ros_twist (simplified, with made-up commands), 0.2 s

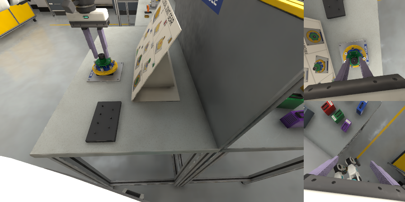R 310 -340 230, 0 0 -100, -64 -77 0, 128. L 587 372 91, 0 -1 -100, -27 96 -1, 36. Base. Head 15 49. Camera 145 21 387, 63 17 -76, 27 -96 0

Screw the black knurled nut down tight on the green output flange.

right_twist: {linear: {x: 0.000, y: 0.000, z: 0.000}, angular: {x: 0.00, y: 0.00, z: 0.00}}
right_gripper: {position: 0.128}
left_twist: {linear: {x: 0.000, y: 0.000, z: 0.000}, angular: {x: 0.02, y: 0.01, z: 2.16}}
left_gripper: {position: 0.036}
cmd_vel: {linear: {x: 0.000, y: 0.000}, angular: {z: 0.00}}
head: {pan: 0.00, tilt: 0.00}
